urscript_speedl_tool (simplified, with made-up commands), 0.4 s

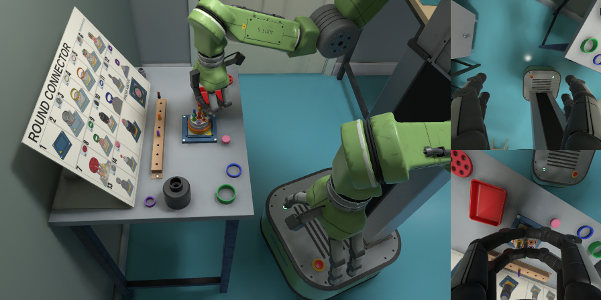R -12 669 623, 0 100 0, 54 0 -84, 0, tips 18 -7 130, 18 6 130, -18 7 130, -18 -6 131. L 185 573 235, 0 100 0, -40 0 92, 126, tips 18 74 147, 18 -74 147, -18 -74 147, -18 74 147. Base. Camera 749, 3 81 58, 100 -4 0

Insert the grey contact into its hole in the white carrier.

right: speedl(in_tool([0.006, -0.002, 0.041, 0.00, 0.00, 0.00]), a=5)
right: rq_move(255)
right: set_thumb([0.000, 0.000, 0.000])
right: set_index([0.000, 0.000, 0.000])
right: set_middle([0.000, 0.003, -0.001])
right: set_ring([0.000, -0.003, 0.000])
left: speedl(in_tool([0.000, 0.000, 0.000, 0.00, 0.00, 0.00]), a=5)
left: rq_move(0)
left: set_thumb([0.000, 0.000, 0.000])
left: set_index([0.000, 0.000, 0.000])
left: set_middle([0.000, 0.000, 0.000])
left: set_ring([0.000, 0.000, 0.000])
set_base([0.000, 0.000, 0.000])
